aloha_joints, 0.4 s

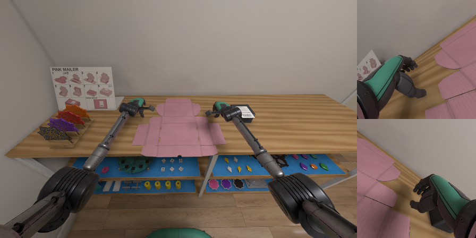R joints 40 19 -23 67 6 -37 25, 717 -235 63, 41 -1 -91, 91 -3 41, 26, tips 15 26 124, 21 67 125, 4 68 125, -12 68 122, -27 70 109. L joints 44 14 -20 63 1 -38 24, 735 229 76, 41 4 -91, -91 -6 -41, 72, tips 15 -3 124, 21 -91 126, 4 -91 125, -12 -91 122, -27 -89 109. Torso joints 285. Base. Head 0 37. Camera 123 0 547, 74 0 -67, 0 -100 0
[0.759, 0.240, -0.351, 1.093, 0.023, -0.670, 0.421, 0.75, 0.015, -0.003, 0.124, 0.021, -0.091, 0.126, 0.004, -0.091, 0.125, -0.012, -0.091, 0.122, -0.027, -0.089, 0.109, 0.700, 0.329, -0.408, 1.176, 0.113, -0.649, 0.436, 0.27, 0.015, 0.026, 0.124, 0.021, 0.067, 0.125, 0.004, 0.068, 0.125, -0.012, 0.068, 0.122, -0.027, 0.070, 0.109, 0.285, 0.000, 0.000, 0.000, 0.001, 0.649]

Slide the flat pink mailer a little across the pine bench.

[0.754, 0.214, -0.349, 0.990, -0.019, -0.572, 0.444, 0.76, 0.015, -0.002, 0.125, 0.021, -0.090, 0.125, 0.004, -0.091, 0.125, -0.012, -0.092, 0.122, -0.028, -0.093, 0.108, 0.693, 0.298, -0.409, 1.075, 0.075, -0.553, 0.449, 0.28, 0.015, 0.026, 0.124, 0.021, 0.068, 0.125, 0.004, 0.068, 0.125, -0.012, 0.068, 0.122, -0.027, 0.070, 0.109, 0.285, 0.000, 0.000, 0.000, 0.002, 0.649]
